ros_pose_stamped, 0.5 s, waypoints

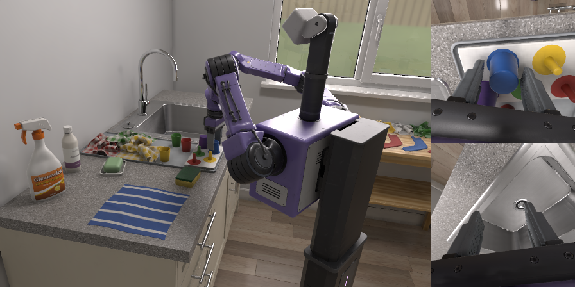R 627 -237 1072, 29 -4 -96, 15 99 1, 60. L 479 -39 965, 0 0 -100, -29 96 0, 54. Base. Camera -428 911 1555, 63 -66 -41, -71 -70 4
right_pose: {position: {x: 0.6268, y: -0.2368, z: 1.0724}, orientation: {x: 0.077, y: 0.986, z: -0.009, w: 0.148}}
right_gripper: {position: 0.0604}
left_pose: {position: {x: 0.4788, y: -0.0387, z: 0.9653}, orientation: {x: 0.148, y: -0.989, z: 0.001, w: 0.001}}
left_gripper: {position: 0.0541}
base: {forward: 0.0000, left: 0.0000, turn_left: 0.000}

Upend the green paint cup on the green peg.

right_pose: {position: {x: 0.6269, y: -0.2369, z: 1.0723}, orientation: {x: 0.077, y: 0.986, z: -0.009, w: 0.148}}
left_pose: {position: {x: 0.4786, y: -0.0380, z: 0.9881}, orientation: {x: 0.148, y: -0.989, z: 0.001, w: 0.001}}
left_gripper: {position: 0.0539}
